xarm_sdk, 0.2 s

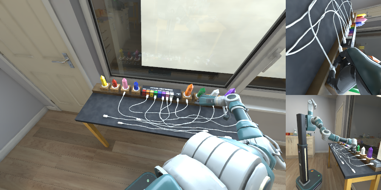R 267 -693 52, 45 -41 -79, 66 75 -2, 1, tips 20 36 107, 19 58 109, 6 45 63, -10 43 56, -22 42 51. Base. Head -35 48. Camera 113 -51 695, 55 -38 -74, -57 -82 0
arm.set_servo_cartesian([266.8, -693.2, 52.4, -178.8, 37.5, 139.5])
arm.set_gripper_position(6)
arm.move_thumb(20.3, 35.8, 106.5)
arm.move_index(18.7, 57.7, 108.7)
arm.move_middle(6.4, 45.2, 62.6)
arm.move_ring(-10.2, 42.8, 55.6)
arm.move_little(-22.0, 42.1, 50.7)
base.move(0.0, 0.0, 0.0)
head.move(-34.9, 48.0)

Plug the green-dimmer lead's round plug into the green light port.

arm.set_servo_cartesian([267.5, -693.0, 51.7, -178.9, 37.6, 139.5])
arm.set_gripper_position(4)
arm.move_thumb(20.3, 37.7, 105.5)
arm.move_index(18.7, 55.7, 107.7)
arm.move_middle(6.4, 44.4, 63.2)
arm.move_ring(-10.5, 42.2, 56.1)
arm.move_little(-21.6, 42.1, 50.7)
